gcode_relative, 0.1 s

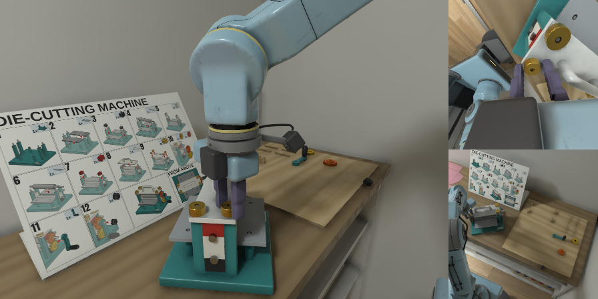R 425 224 145, -1 0 -100, 97 -24 -1, 29. Base. Camera 227 464 336, 64 -70 -32, -75 -66 -3

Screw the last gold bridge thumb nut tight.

G91 G1 X-0.2 Y-2.6 Z0.3 A-0.2 B0.0 C10.6 S29.0
